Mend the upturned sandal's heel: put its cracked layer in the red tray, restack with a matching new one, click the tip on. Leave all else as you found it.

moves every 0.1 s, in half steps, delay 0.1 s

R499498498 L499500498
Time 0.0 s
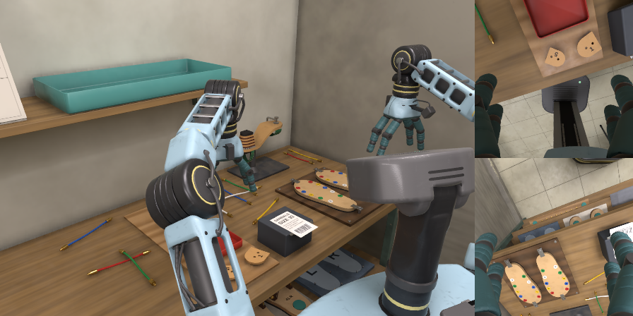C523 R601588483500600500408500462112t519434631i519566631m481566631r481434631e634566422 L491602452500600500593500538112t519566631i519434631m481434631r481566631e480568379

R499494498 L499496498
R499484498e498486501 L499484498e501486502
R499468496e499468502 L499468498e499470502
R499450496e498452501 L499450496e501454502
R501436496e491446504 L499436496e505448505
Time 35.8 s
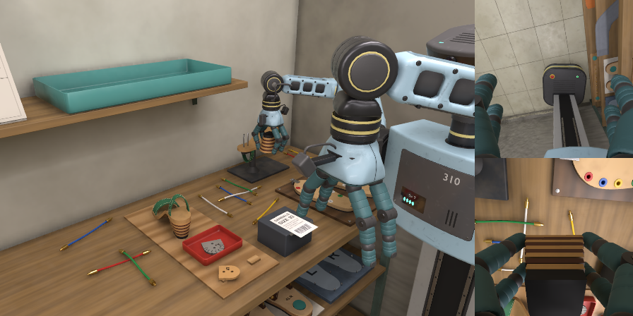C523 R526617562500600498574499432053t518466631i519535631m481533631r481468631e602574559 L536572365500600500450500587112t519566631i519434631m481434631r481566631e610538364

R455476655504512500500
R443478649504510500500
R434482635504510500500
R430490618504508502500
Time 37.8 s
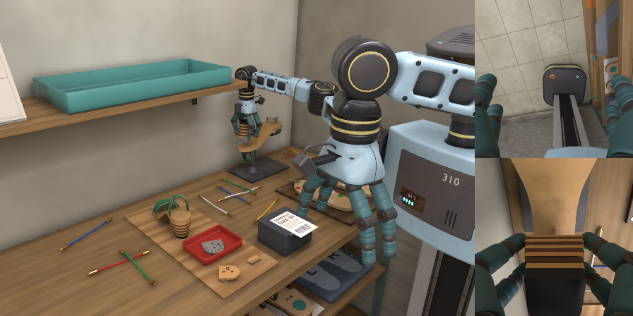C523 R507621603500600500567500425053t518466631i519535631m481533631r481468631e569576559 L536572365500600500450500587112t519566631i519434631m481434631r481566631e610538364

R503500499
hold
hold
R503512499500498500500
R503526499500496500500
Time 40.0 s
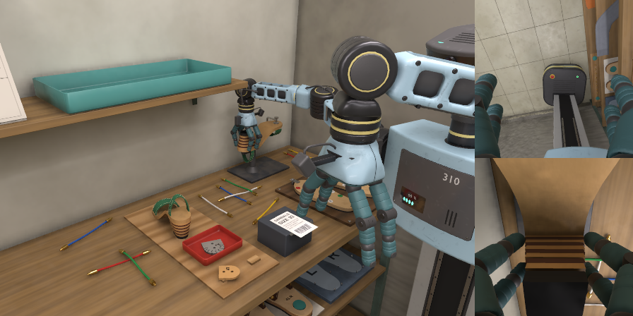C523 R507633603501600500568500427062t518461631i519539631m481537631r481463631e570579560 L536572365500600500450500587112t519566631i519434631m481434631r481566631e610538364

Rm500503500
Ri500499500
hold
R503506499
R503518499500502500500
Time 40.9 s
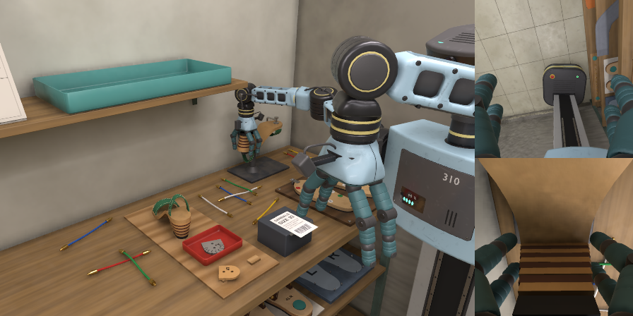C523 R507638603501600500567499426073t518455631i519545631m481545631r481456631e570580560 L536572365500600500450500587112t519566631i519434631m481434631r481566631e610538364

R503524497
R503522499
R503524499
hold
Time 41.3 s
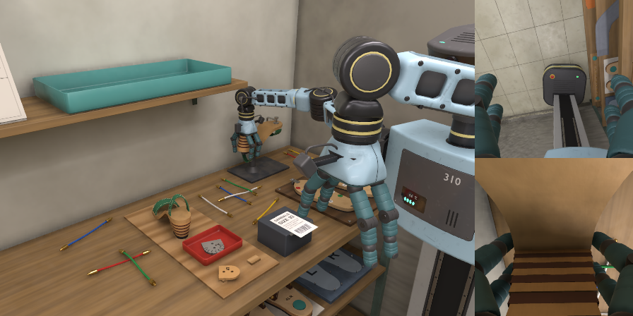C523 R507640603500600499566499425073t518455631i519545631m481545631r481456631e569581560 L537572365500600501450499587112t519566631i519434631m481434631r481566631e610538364

hold
hold
hold
R499492502
R499460502
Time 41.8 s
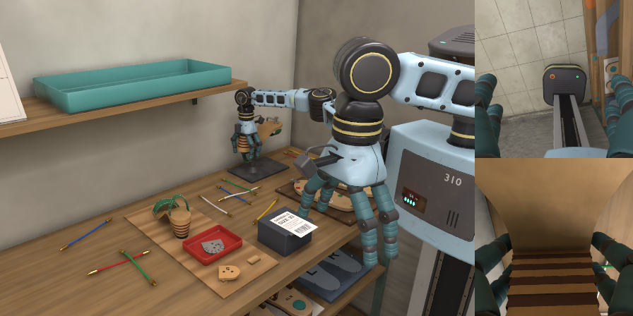C523 R507640603502600498566498425073t518455631i519545631m481545631r481456631e568581560 L536572365500600501450499587112t519566631i519434631m481434631r481566631e610538364

R499424502
R503392499503500503500
R506378496
R506380496e484478491
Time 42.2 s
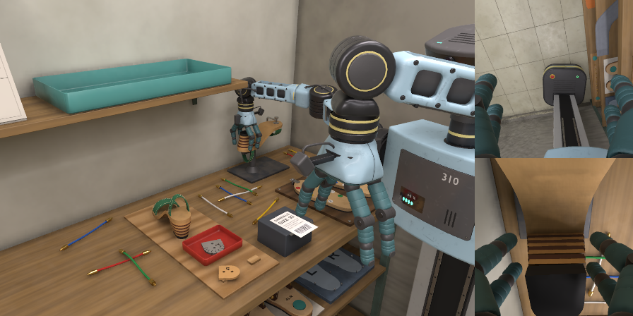C523 R507627603500600500566500425073t518455631i519545631m481545631r481456631e570577560 L536572365500600500450500587112t519566631i519434631m481434631r481566631e610538364

R504396500e474484489
R503418497
R515446485
R531470468
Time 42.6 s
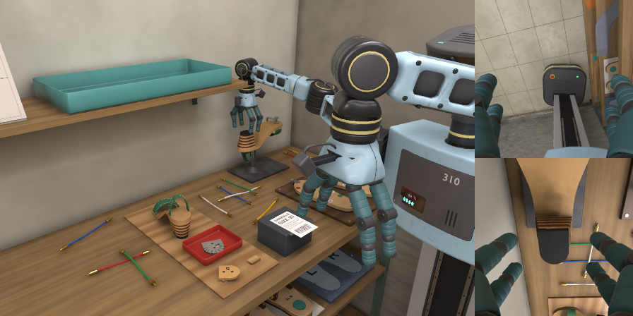C523 R507612603500600500566500425073t518455631i519545631m481545631r481456631e567574558 L536572366500600500450500587112t519566631i519434631m481434631r481566631e610538364

R558486440
R580496419
R597500400e643478502
R600502393
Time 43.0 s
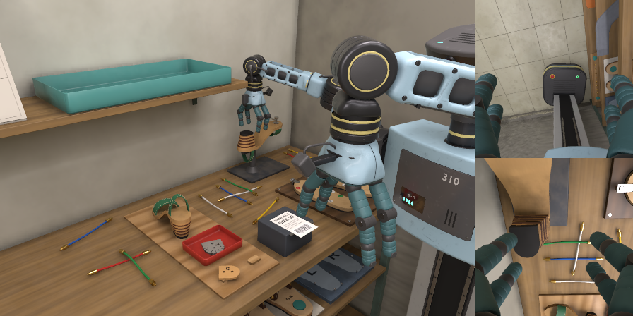C523 R517610592499600501566501425073t518455631i519545631m481545631r481456631e586572561 L536572365500600500450500587112t519566631i519434631m481434631r481566631e610538364

R589502403
R572502422e581504489
R547500451e548514494
hold
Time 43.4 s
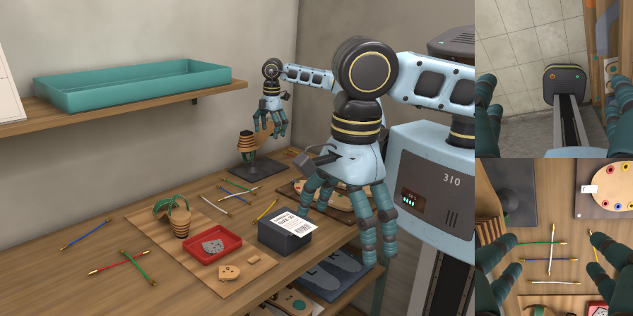C523 R529611579499600501566501425073t518455631i519545631m481545631r481456631e600570559 L536572365500600500450500587112t519566631i519434631m481434631r481566631e610538364

hold
hold
hold
hold
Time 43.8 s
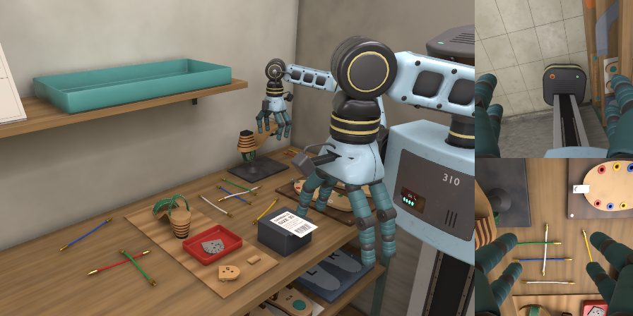C523 R530611577500600500566500425073t518455631i519545631m481545631r481456631e603572559 L536572365500600500450500587112t519566631i519434631m481434631r481566631e610538364

hold
hold
hold
hold
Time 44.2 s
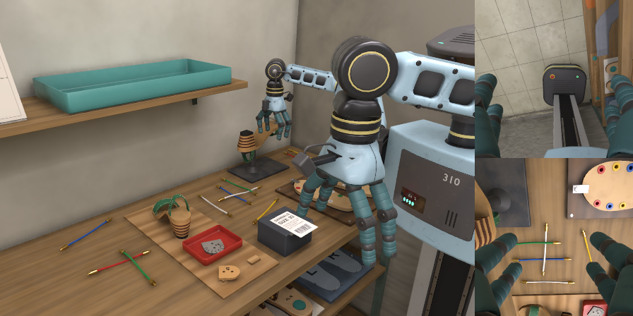C523 R530611577500600500566500425073t518455631i519545631m481545631r481456631e603572559 L536572365500600500450500587112t519566631i519434631m481434631r481566631e610538364

hold
hold
hold
hold
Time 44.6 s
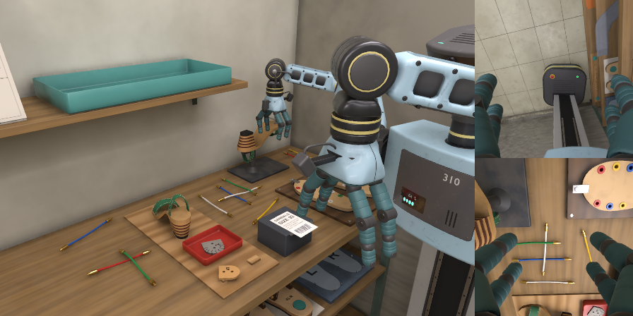C523 R530611577500600500566500425073t518455631i519545631m481545631r481456631e603572559 L536572365500600500450500587112t519566631i519434631m481434631r481566631e610538364

done
